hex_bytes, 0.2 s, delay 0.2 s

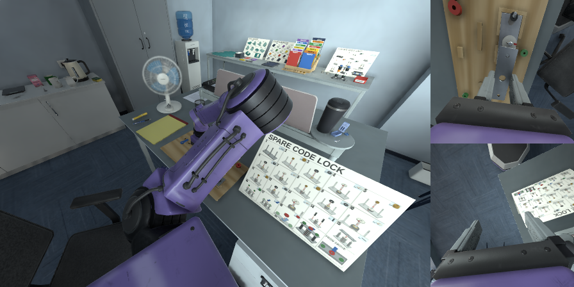R 433 165 9, 0 100 0, -56 0 83, 94. L -56 511 497, 0 100 1, -73 0 -68, 34. Base. Head 56 42. Camera 627, 0 67 74, 100 0 0

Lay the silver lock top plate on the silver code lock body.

8008008008008008000008E180D8017FE8007EEB04800800800800800
